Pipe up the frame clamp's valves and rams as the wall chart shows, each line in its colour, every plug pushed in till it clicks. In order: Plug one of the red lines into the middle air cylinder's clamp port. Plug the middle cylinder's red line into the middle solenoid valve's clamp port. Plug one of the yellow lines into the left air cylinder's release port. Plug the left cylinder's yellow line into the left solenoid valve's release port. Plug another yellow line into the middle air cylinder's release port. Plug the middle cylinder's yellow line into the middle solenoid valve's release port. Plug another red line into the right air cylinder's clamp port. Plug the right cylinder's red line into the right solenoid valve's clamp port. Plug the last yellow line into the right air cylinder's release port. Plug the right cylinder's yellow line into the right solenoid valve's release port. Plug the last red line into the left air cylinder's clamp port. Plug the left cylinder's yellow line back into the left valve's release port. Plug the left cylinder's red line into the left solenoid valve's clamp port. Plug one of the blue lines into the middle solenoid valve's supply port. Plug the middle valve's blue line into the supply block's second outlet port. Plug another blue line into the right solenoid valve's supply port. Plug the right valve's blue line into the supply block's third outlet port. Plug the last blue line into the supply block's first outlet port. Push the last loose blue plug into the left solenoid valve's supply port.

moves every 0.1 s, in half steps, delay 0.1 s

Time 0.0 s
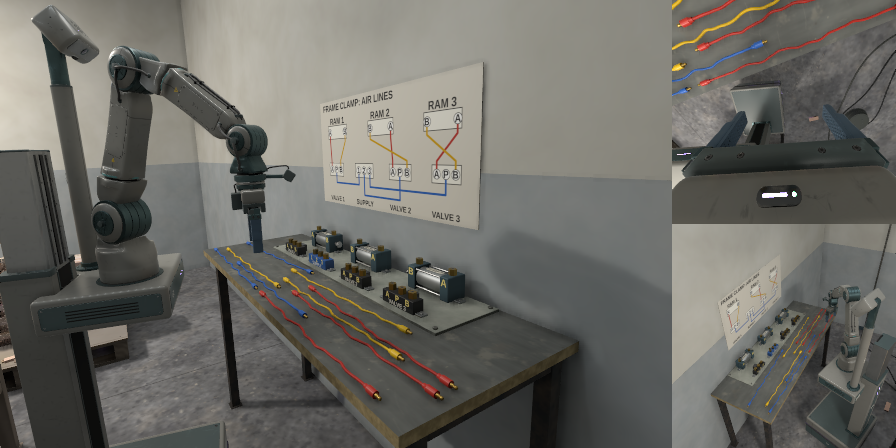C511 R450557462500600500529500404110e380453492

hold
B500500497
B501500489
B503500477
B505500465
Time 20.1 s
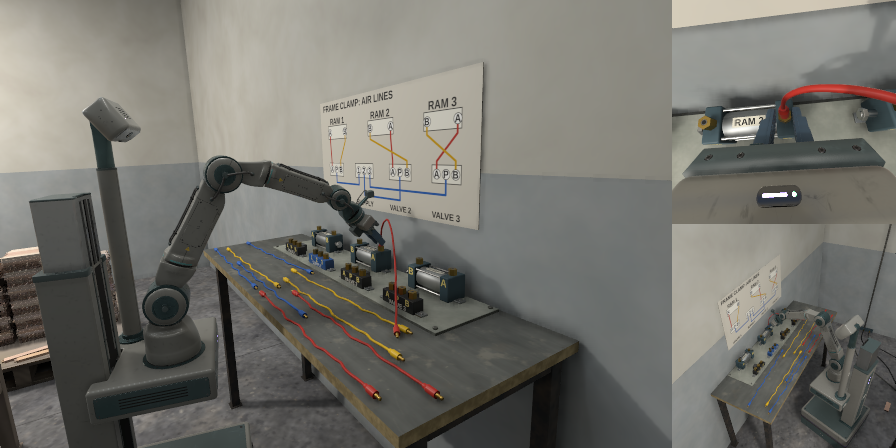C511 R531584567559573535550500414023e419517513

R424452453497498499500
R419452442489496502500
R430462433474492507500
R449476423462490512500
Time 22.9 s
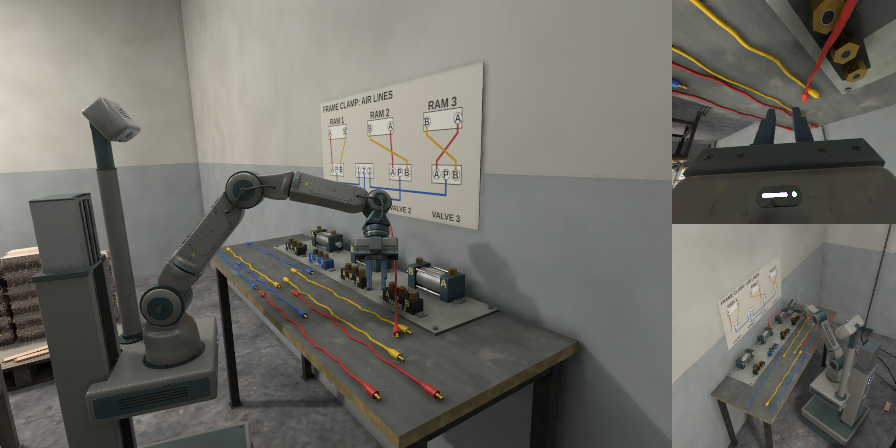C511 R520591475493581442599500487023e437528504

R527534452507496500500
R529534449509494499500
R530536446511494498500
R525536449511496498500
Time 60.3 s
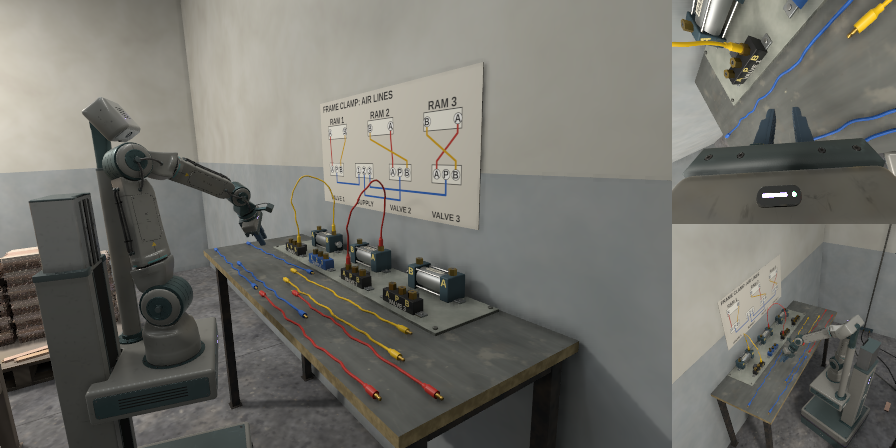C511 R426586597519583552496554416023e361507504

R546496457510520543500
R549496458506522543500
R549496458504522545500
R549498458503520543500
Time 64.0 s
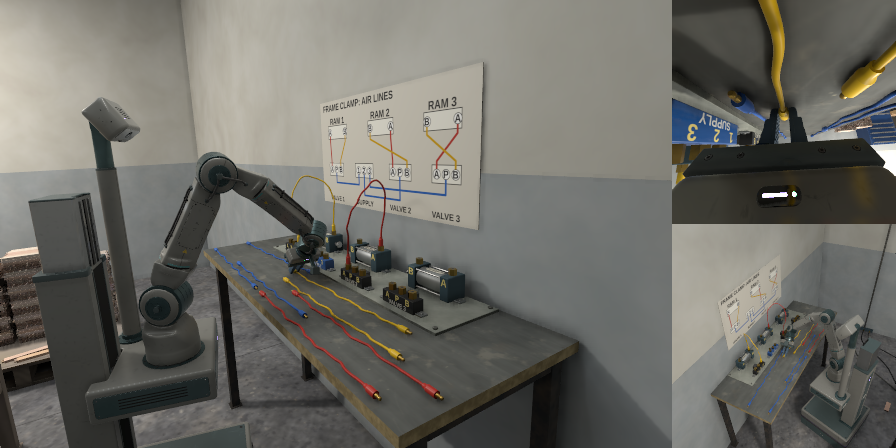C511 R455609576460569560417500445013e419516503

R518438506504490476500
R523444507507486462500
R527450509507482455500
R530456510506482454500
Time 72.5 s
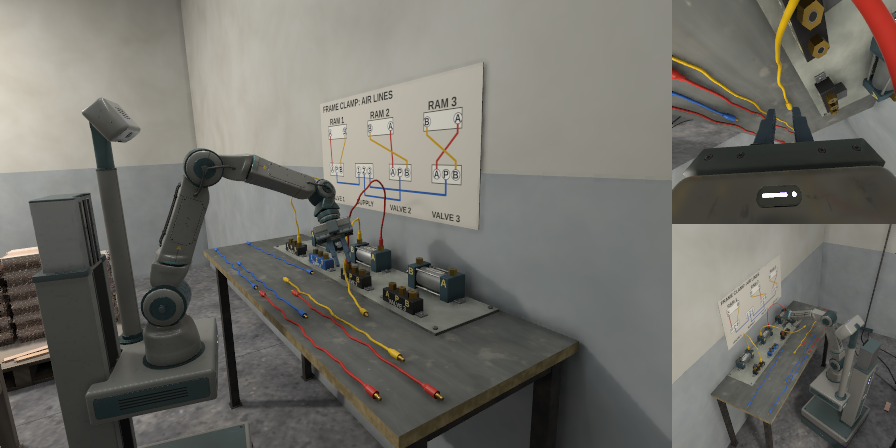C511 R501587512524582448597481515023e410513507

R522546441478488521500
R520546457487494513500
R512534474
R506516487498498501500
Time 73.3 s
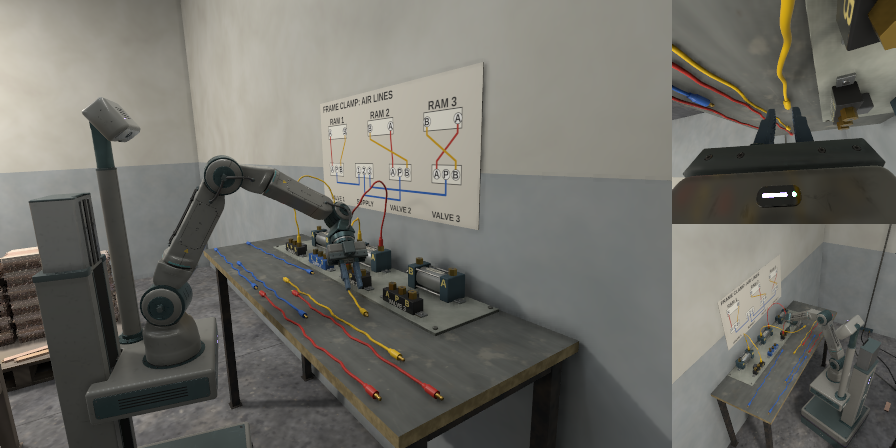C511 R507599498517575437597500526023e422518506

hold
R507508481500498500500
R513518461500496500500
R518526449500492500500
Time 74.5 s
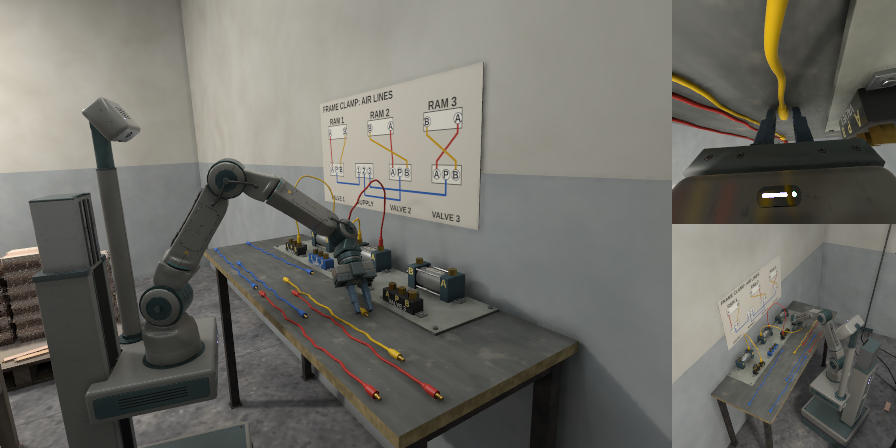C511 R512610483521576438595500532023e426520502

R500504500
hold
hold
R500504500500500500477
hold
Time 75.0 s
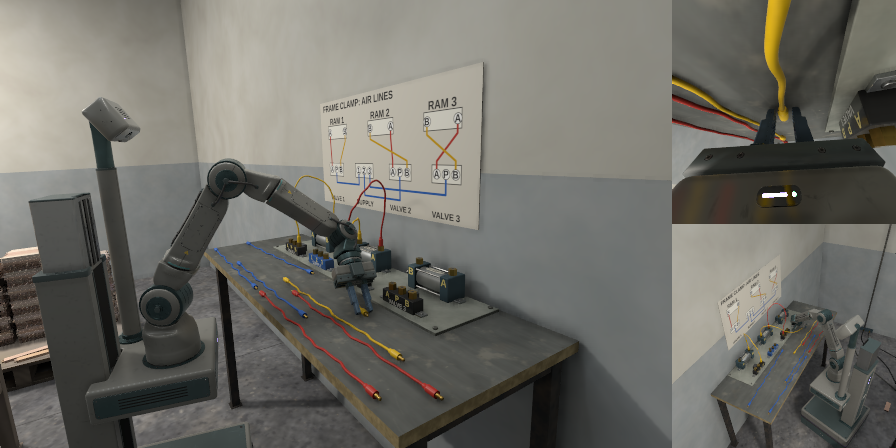C511 R512610483521576438595500532023e426520502

hold
hold
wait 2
R500478504503502498500
R501454509507504493500
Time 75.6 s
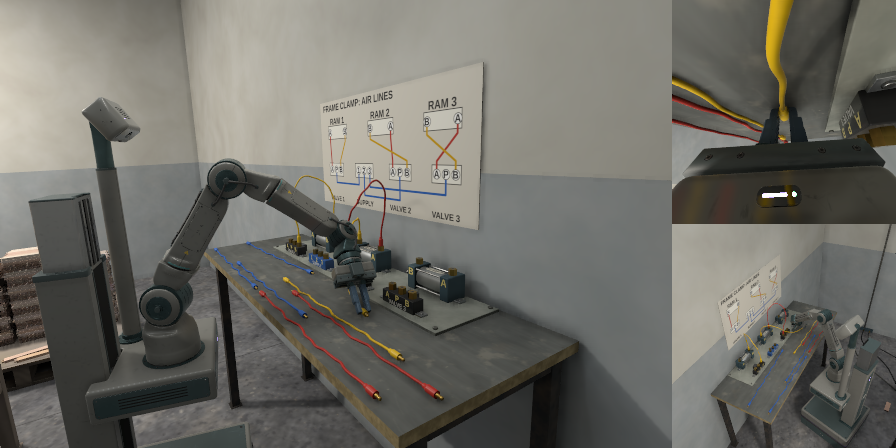C511 R512610484521576438595500532013e426520502

R499444513515508483500
R500452514525514475500
R501458516530516469500
R501460521533518470500
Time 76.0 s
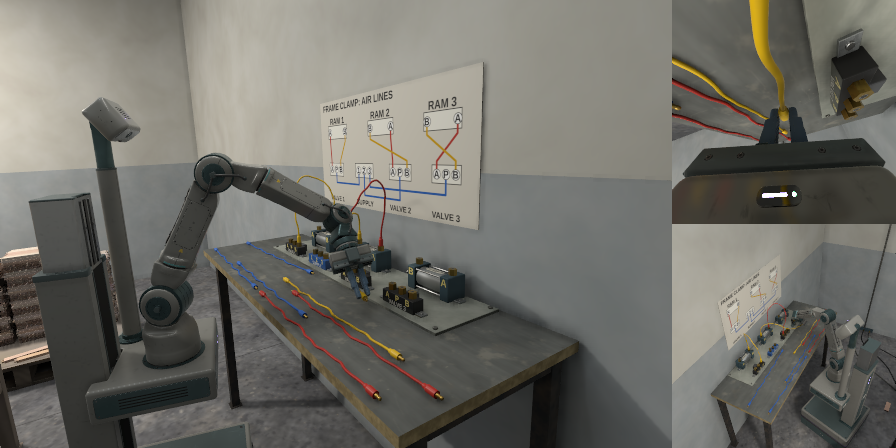C511 R512599486528580447596482523013e419516501

R500462523534518472500
R501464528535518473500
R499466529536520475500
R497468533537520477500
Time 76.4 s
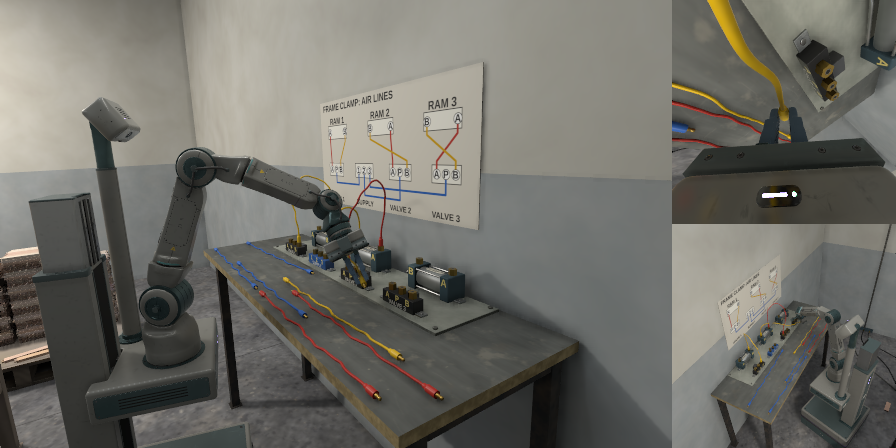C511 R512591492539585464591459502013e409511499

R497472537538520478500
R498472539539520480500
R498476542540520482500
R494480544542518483500
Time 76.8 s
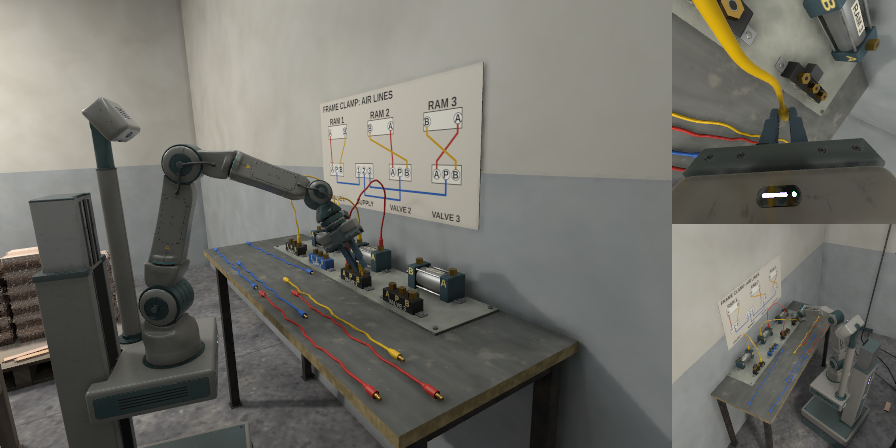C511 R512584500548586482582448475013e400509498

R495482545541518486500
R495482545542520488500
R495486548543518490500
R495488548544518491500
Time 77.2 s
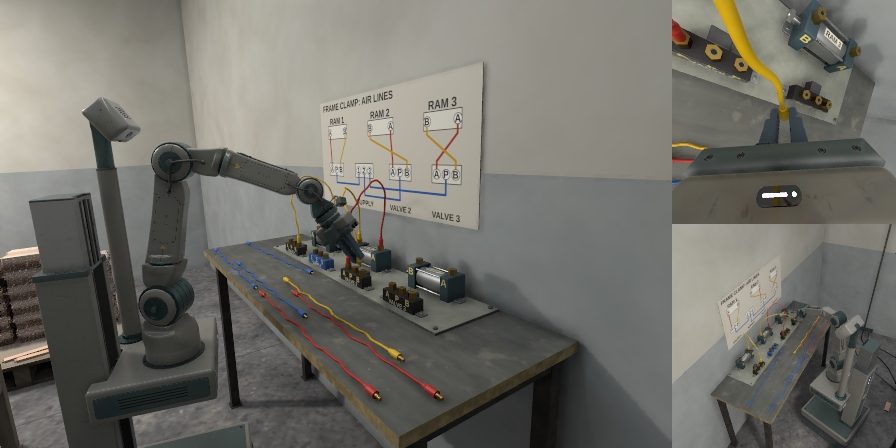C511 R511581510556583500571453448013e394507498

R496490547545518493500
R497492549545518493500
R500494549545516496500
R503500550545514500500
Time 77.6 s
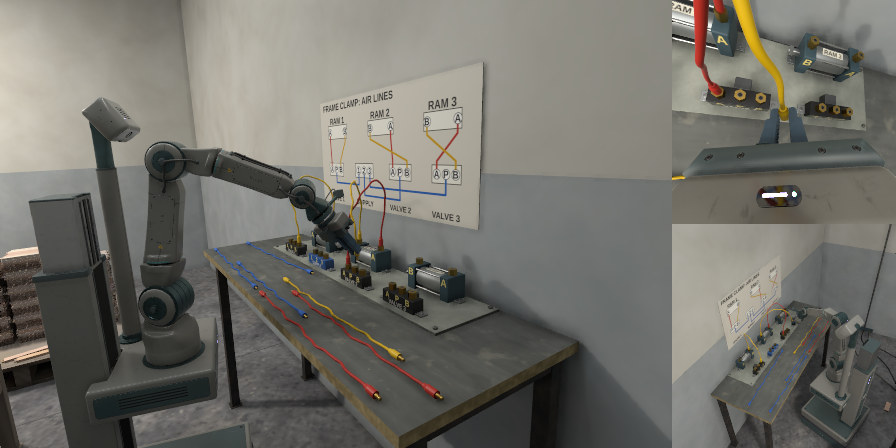C511 R510578520561577519560471425013e390507499

R507506545543512501500
R510514539538512500500
R516522530529508501500
R517526520517504501500
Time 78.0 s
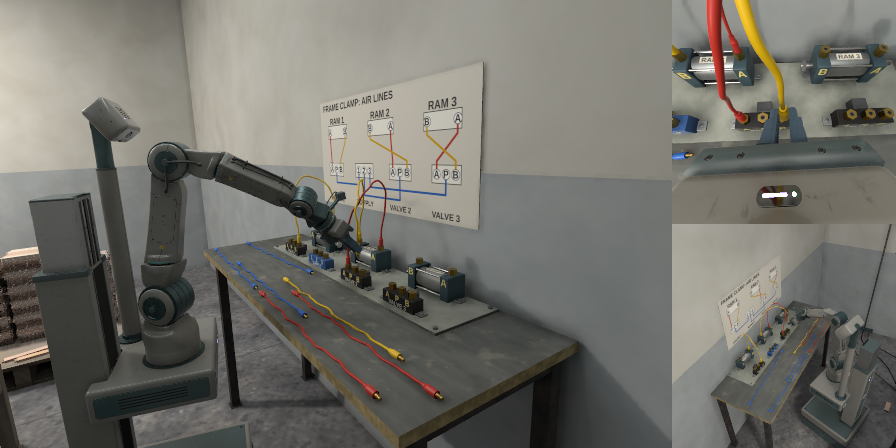C511 R512581529564569535552495415013e392507498

R511518510510502501500
R503504505
hold
hold
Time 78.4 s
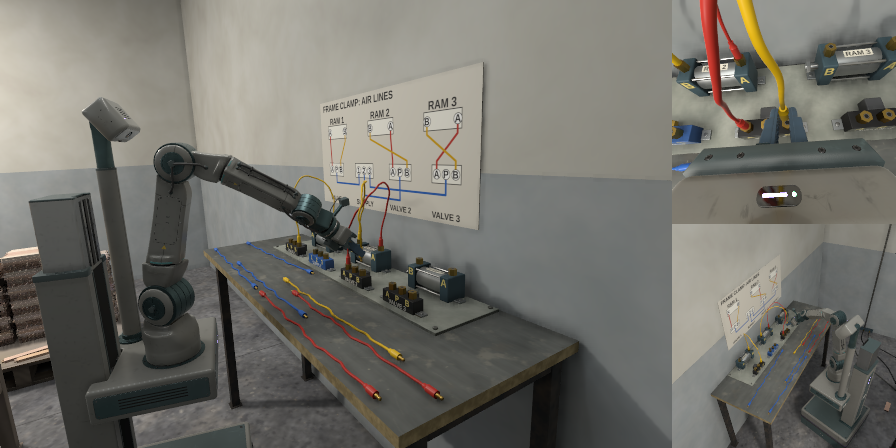C511 R514583531564567538551501414013e396508497

hold
hold
hold
R501514497
R502528496
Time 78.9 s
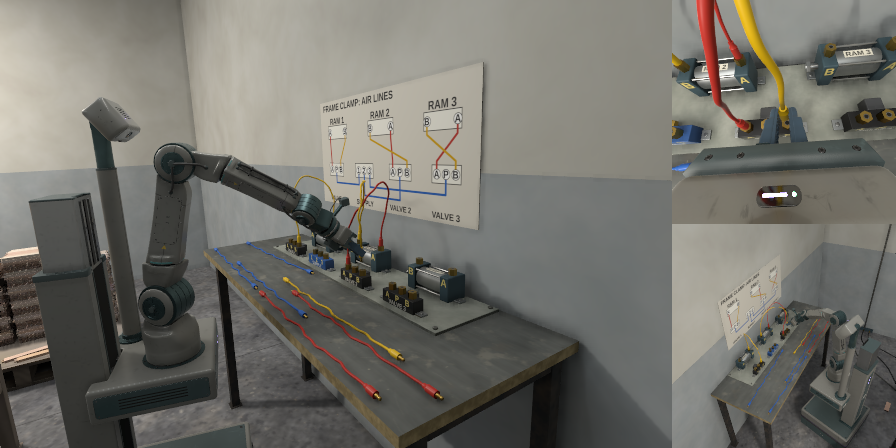C511 R514584531564567538551500414013e396508497

R502530496
R501524497
R501518502
R502514503
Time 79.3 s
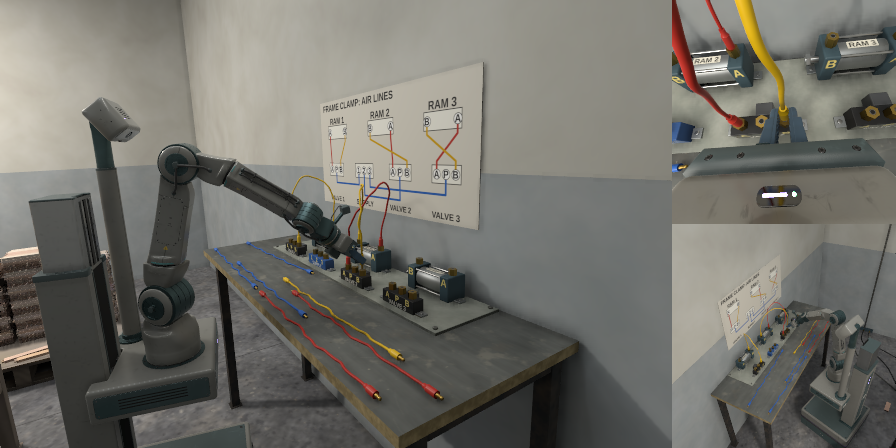C511 R514590530564567538551500414013e399509496

R501510502
R500508500
hold
hold
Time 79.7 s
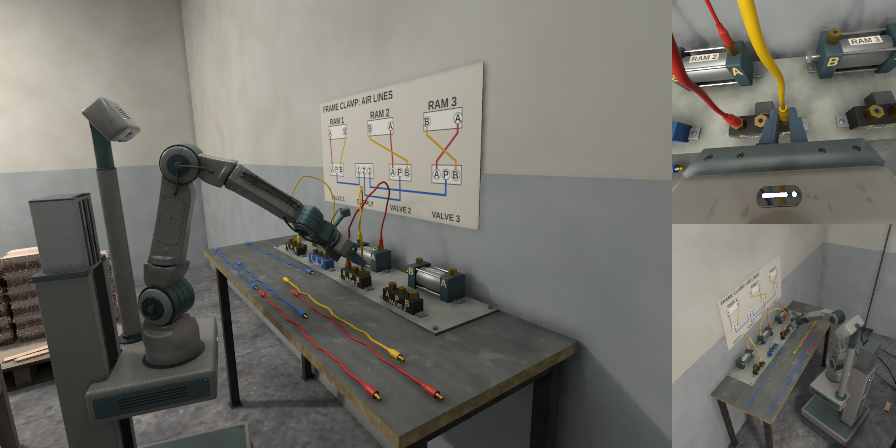C511 R514591531564567538551500414013e400509496

R500512500
R500520500
R500524500
R500526500
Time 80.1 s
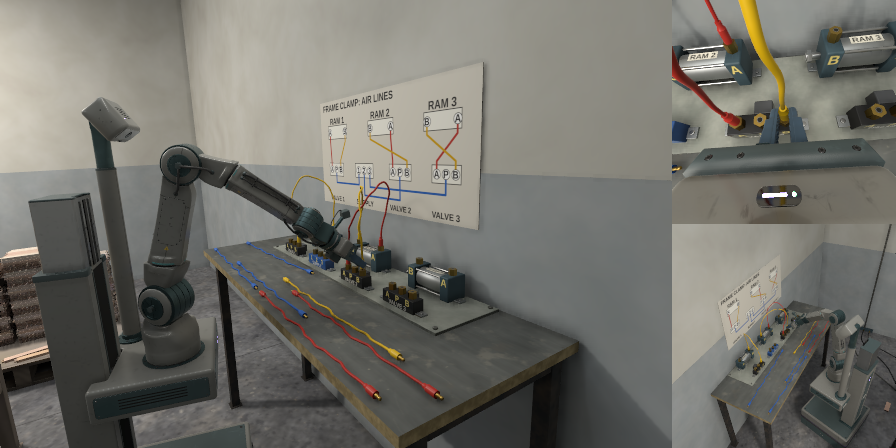C511 R514592531564566538551500414013e401509496

R500526500
hold
R500512500498500504500
R500504500
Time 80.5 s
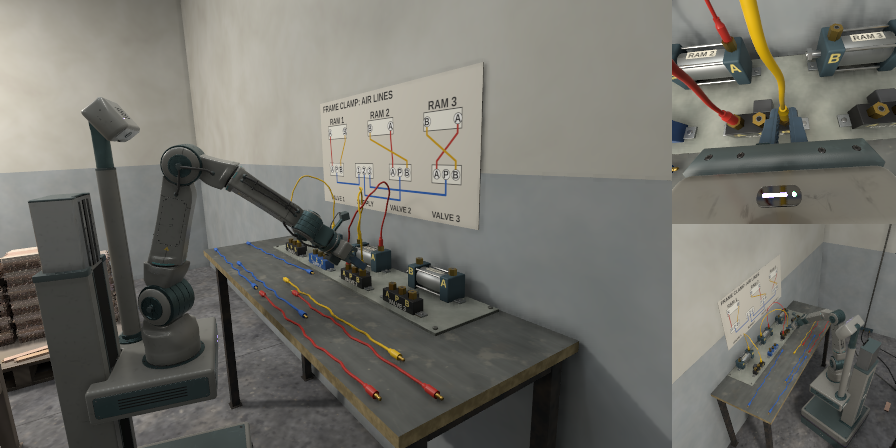C511 R514594531565566539551500414013e402509495

R500500500
R500494500
hold
R500494500
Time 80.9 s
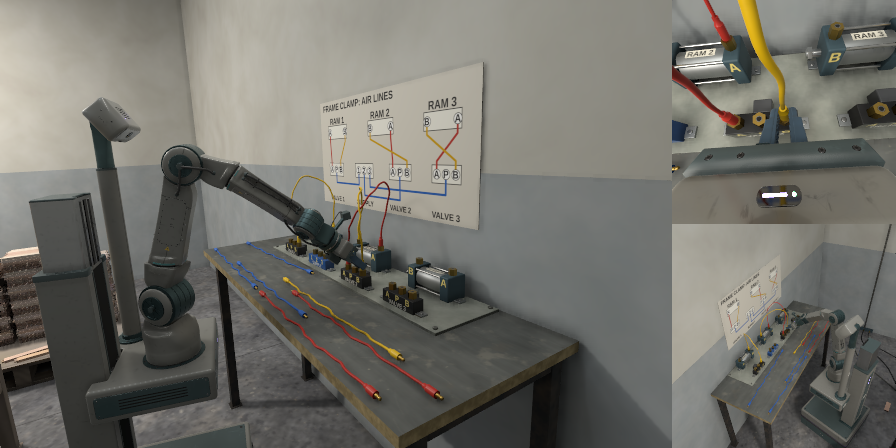C511 R514593531563567538551500414013e401509496

hold
hold
R500500500500500500500
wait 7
R500500500500500500510
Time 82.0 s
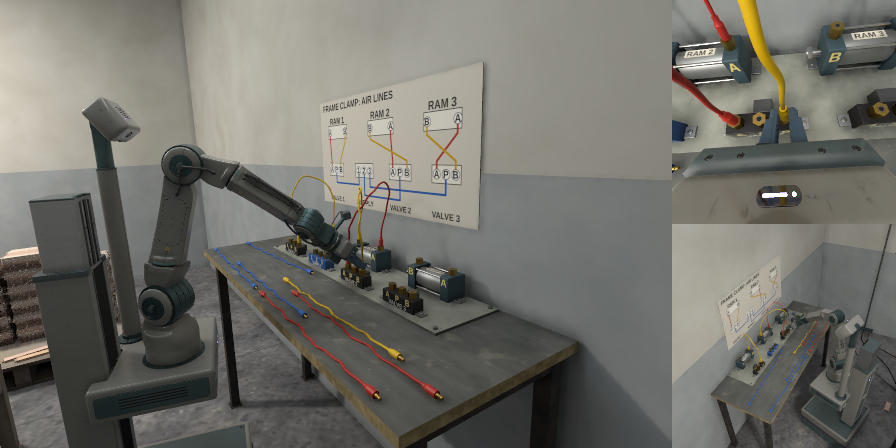C511 R514593531563567538551500414013e402509496

hold
hold
hold
R493498497
R474486485
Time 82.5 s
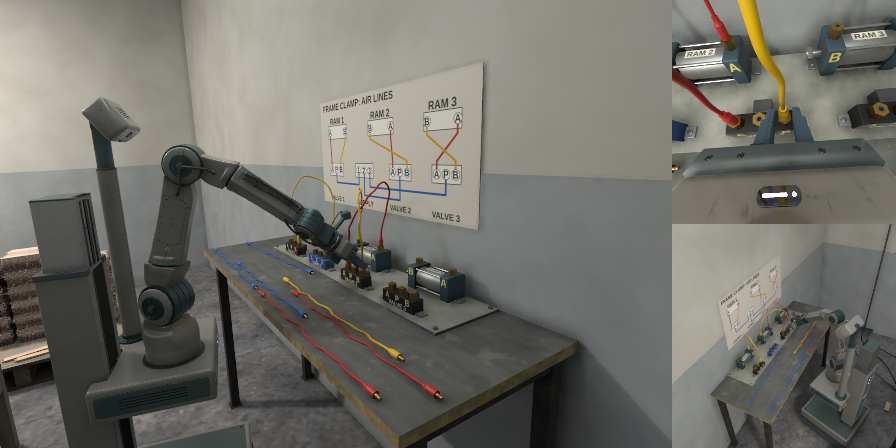C511 R514593531563567538551500414023e402509496

R452474473503502501500
R442476468512506511500
R440486469520510525500
R448494474526514533500
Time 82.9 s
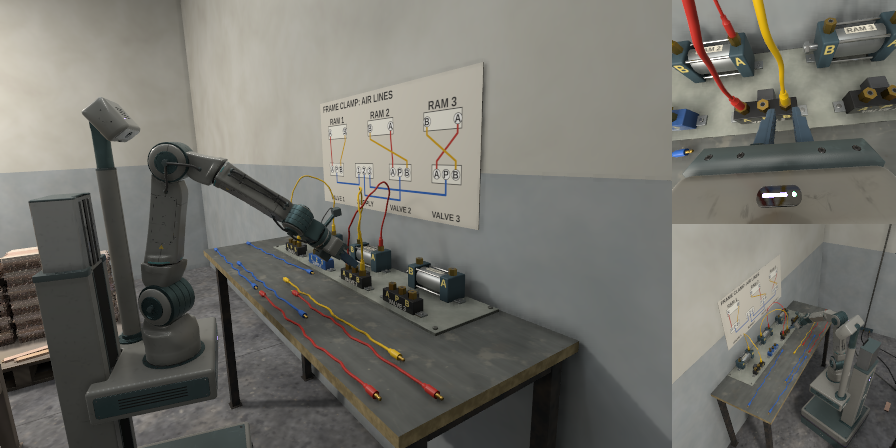C511 R505589526562568539549505413023e392507497

R454496479528516537500
R459498481527518540500
R458498482525518541500
R457500484524518542500
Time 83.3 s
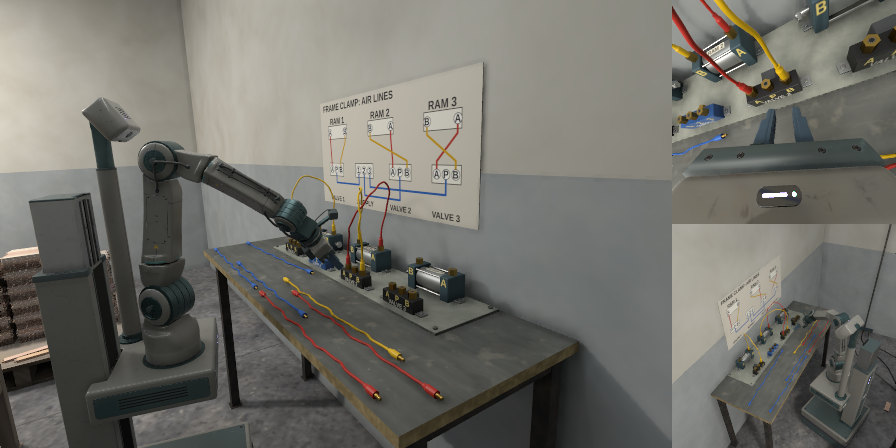C511 R495588521549574547534533412023e387506497

R455502485521518541500
R457504487519518542500
R456504490518518543500
R456508490516520544500
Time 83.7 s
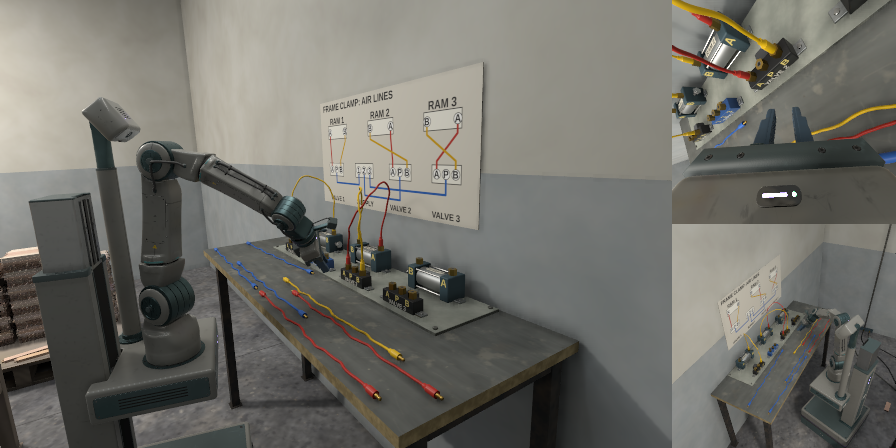C511 R486588518532578553508554416023e387506497

R453508492515520543500
R453508492513520544500
R453508492510520546500
R455510493507518545500
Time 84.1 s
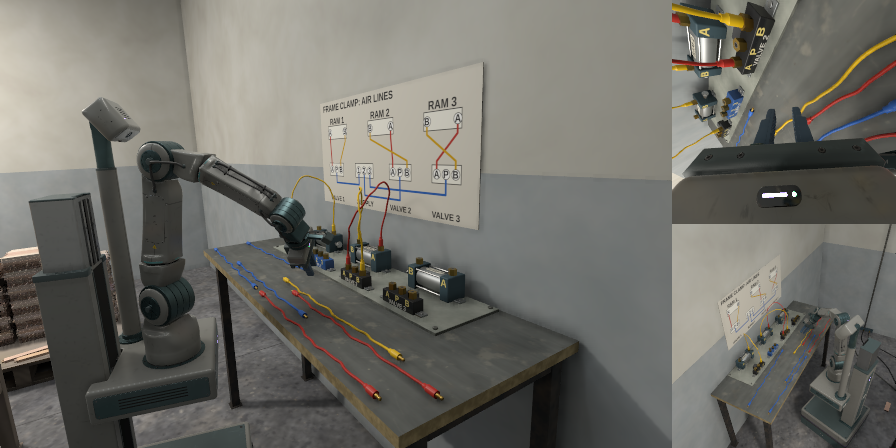C511 R476590516515579559477561424023e388507496

R454508494506518543500
R454508494504520545500
R454510494503520546500
R455512495501518547500
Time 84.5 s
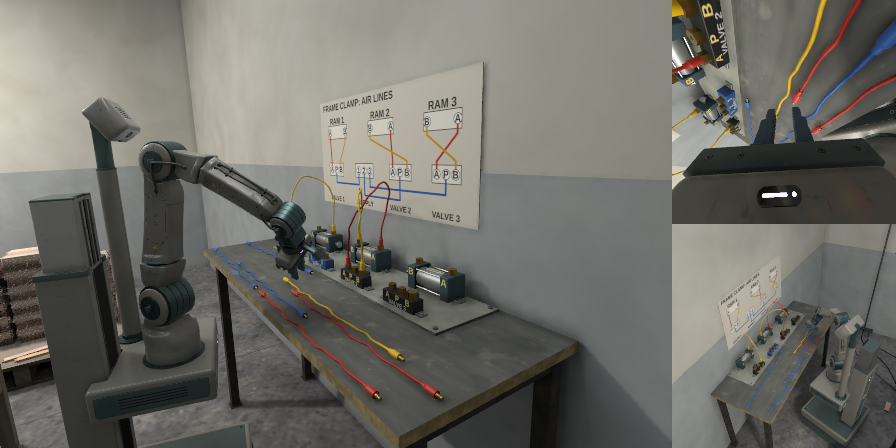C511 R465592514497579561447551432023e389507495

R455510495498518546500
R455510495498518546500
R454510494495516545500
R456512494493514542500
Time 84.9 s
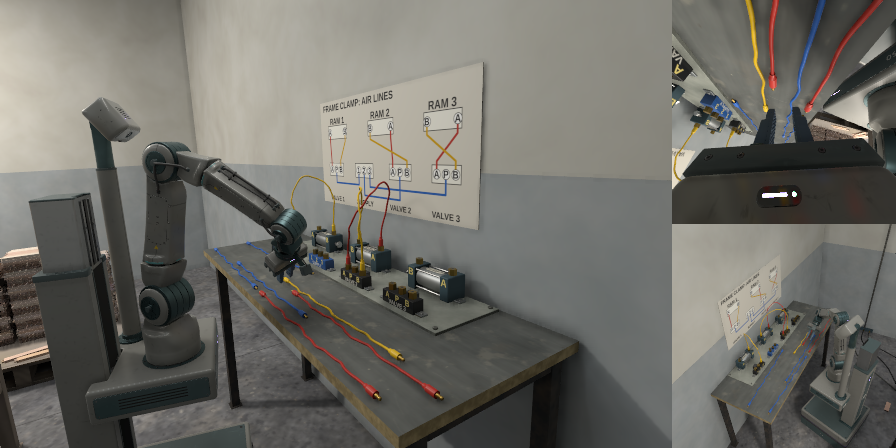C511 R455594513479575563424528441023e392507493

R459514495495512536500
R461516494495510527500
R465516493496506517500
R477510498498502508500
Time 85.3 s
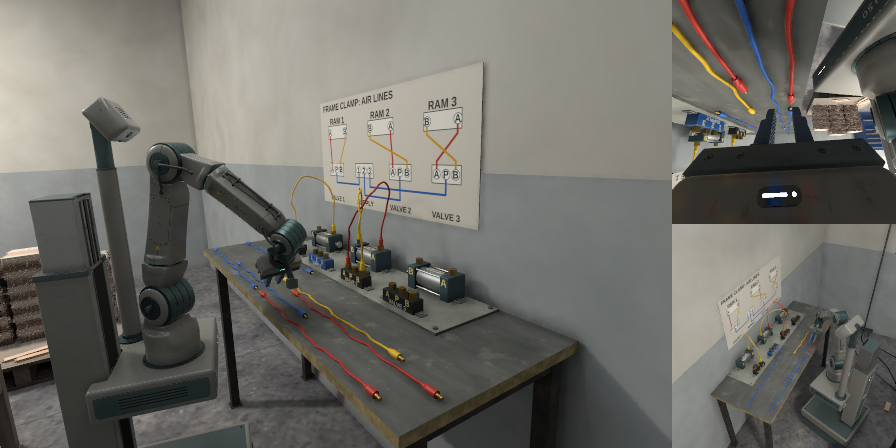C511 R447597512466570562414504449023e394508492

hold
hold
R499500503
R493508516
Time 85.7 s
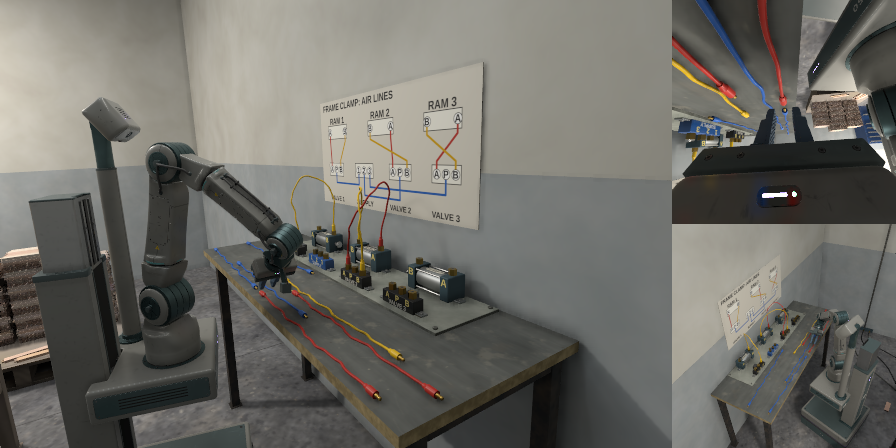C511 R444599511464570562414500450023e394508492

R484518531
R481524541
R479528542
R482528535
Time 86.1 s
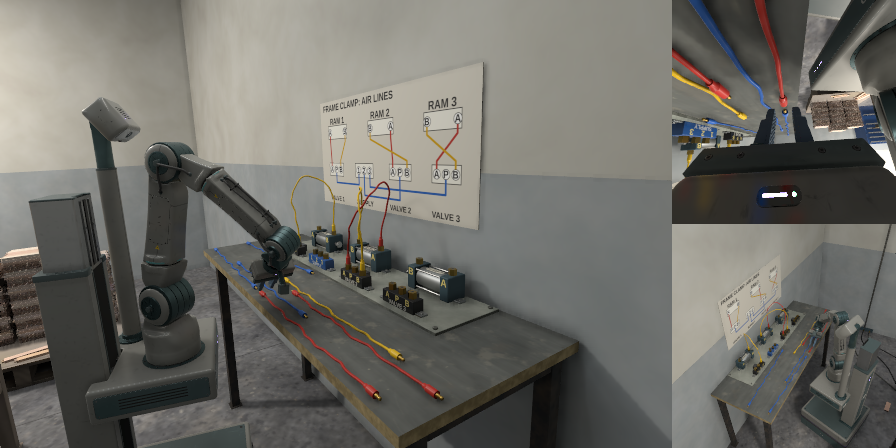C511 R441602517464570562414500449023e393507494

R485528526
R491524515
R495518508
R498514504
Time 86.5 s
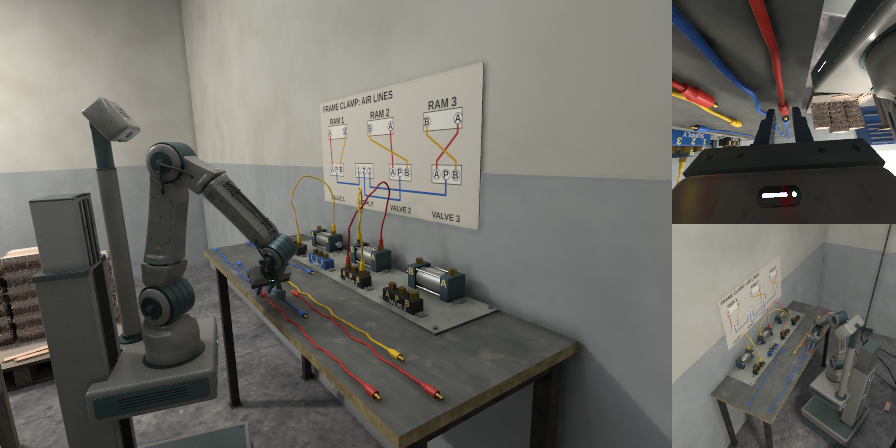C511 R438608523464570562414500449023e394508494

R500510500
R500504500
hold
hold
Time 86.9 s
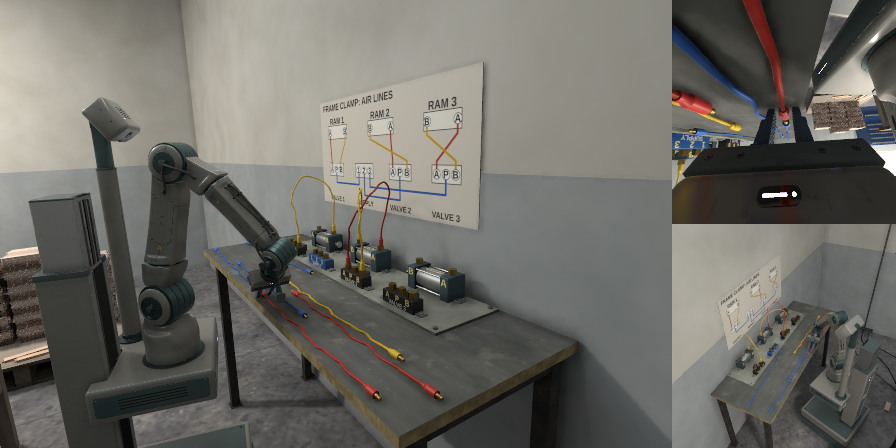C511 R437609523464569562414500449023e395508494

R500504500500500500477
hold
hold
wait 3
R516478492499500498500
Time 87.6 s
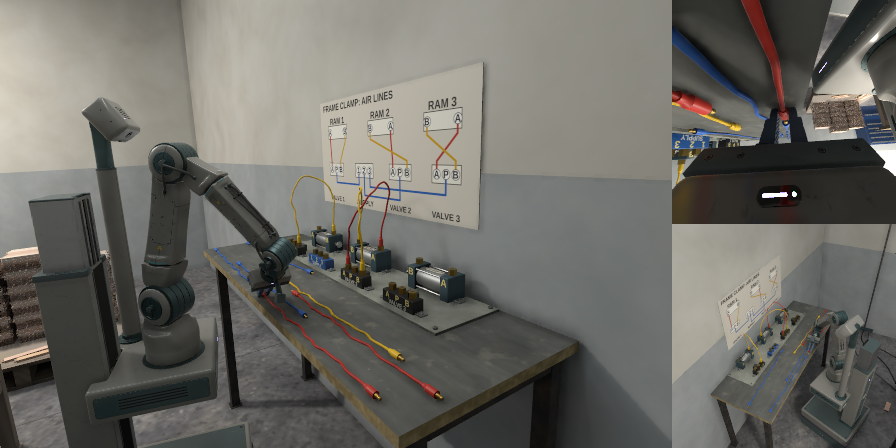C511 R437609523463569562414500449013e395508494

R536454482499500494500
R557440471499496484500
R575440465500492474500
R586448460501488464500
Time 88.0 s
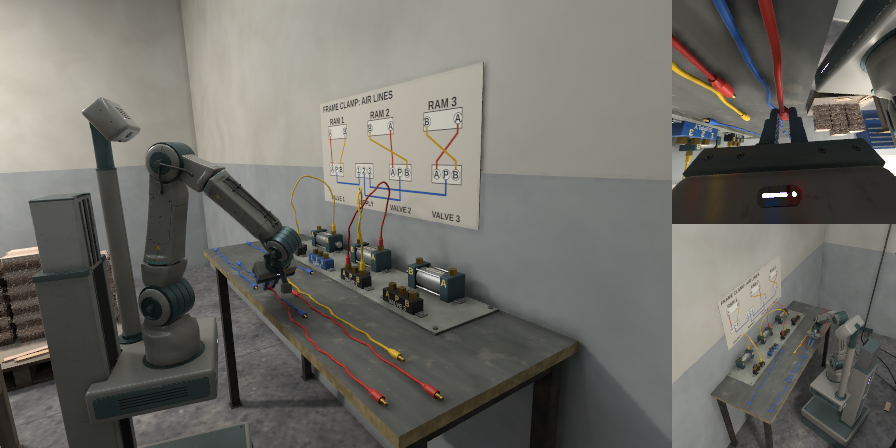C511 R444601520467572561415505448013e393507494

R588456459501488460500
R588462456497486457500
R588466456494486457500
R589468458494484457500
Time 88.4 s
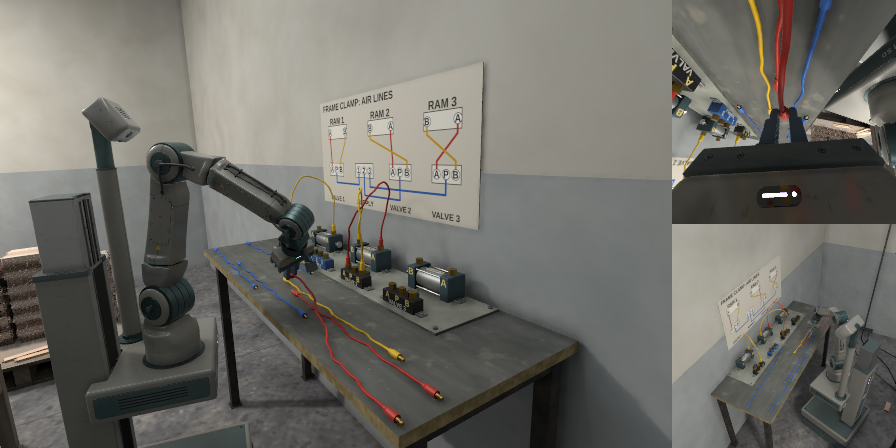C511 R463591511483579559425528440013e395508493

R591470457492484458500
R591470457491484459500
R591470457488484458500
R592470459486484459500
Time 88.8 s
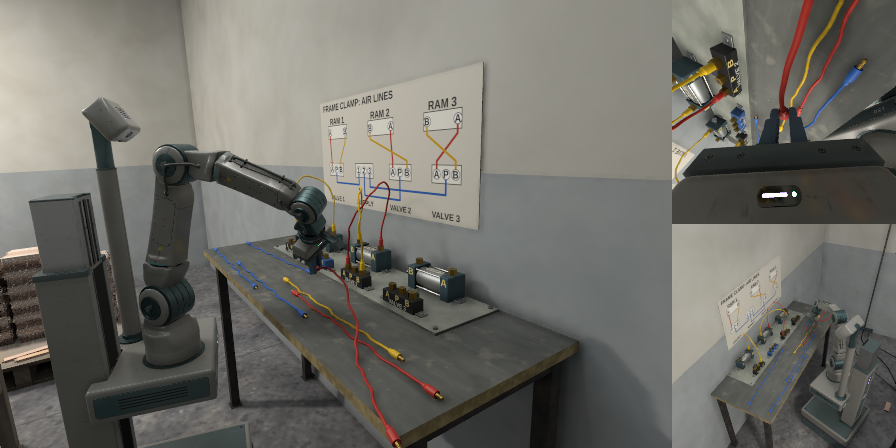C511 R483584502502585553444545430013e400509491

R594470462485482460500e529510479
R599474469485482460500
R602478474482484460500
R604482485480484461500
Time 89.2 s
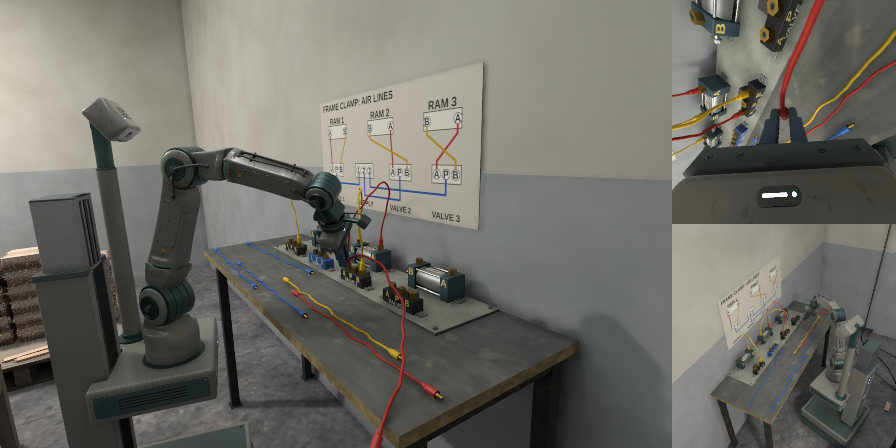C511 R504578494521587545469550419013e407511487

R605486491477482463500
R605492498475482464500
R606496507475484464500
R606496514474484467500
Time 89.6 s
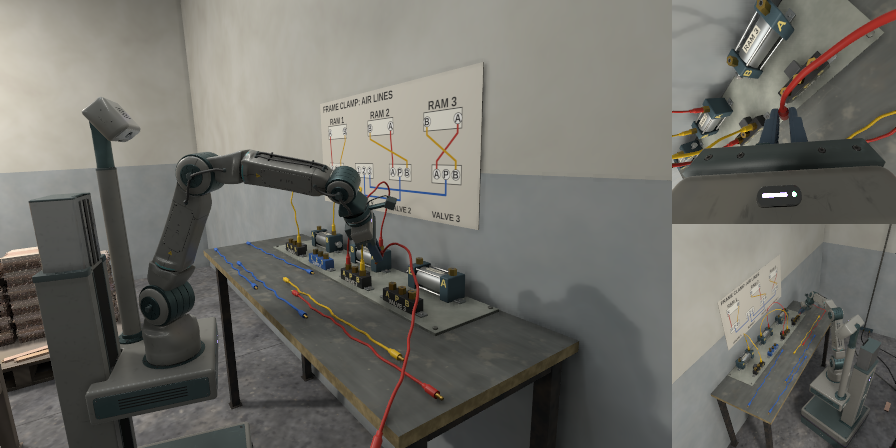C511 R526575491539585535493541409013e417516485

R605498517473484468500
R604502520470484467500
R603502521468486468500
R603502521471488473500
